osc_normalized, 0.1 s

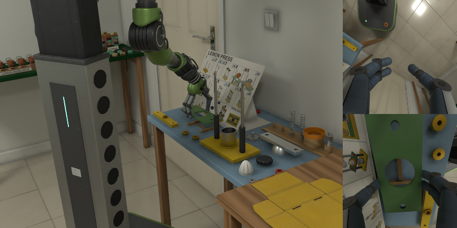R 364 -210 67, -1 -2 -100, -91 42 0, 78, tips 0 -47 145, 12 48 147, -12 48 147. L 304 350 342, 0 0 -100, -7 100 0, 32, tips 0 25 146, 12 -24 146, -12 -24 146. Base. Camera -1086 -1071 732, 76 53 -37, 55 -83 -7

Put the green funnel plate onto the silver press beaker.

[0.000, 0.000, 0.000, 0.000, 0.000, 0.000, 0.00, 0.000, 0.000, 0.000, 0.000, 0.000, 0.000, 0.000, 0.000, 0.000, 0.000, 0.000, 0.000, 0.000, 0.000, 0.000, 0.49, 0.000, 0.000, 0.000, 0.000, 0.000, 0.000, 0.000, 0.000, 0.000, 0.000, 0.000, 0.000]
